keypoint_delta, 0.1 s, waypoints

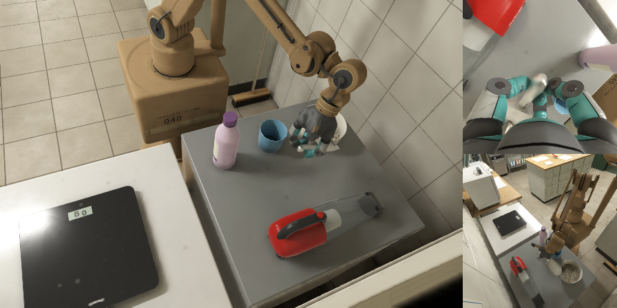R 263 677 488, -24 94 -25, -56 8 83, 19, tips 0 -28 119, 14 8 115, -14 8 115. Camera 858, 8 83 55, 100 -10 0

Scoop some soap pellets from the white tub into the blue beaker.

R512489521480494499495492472t500518488i502492499m497493500
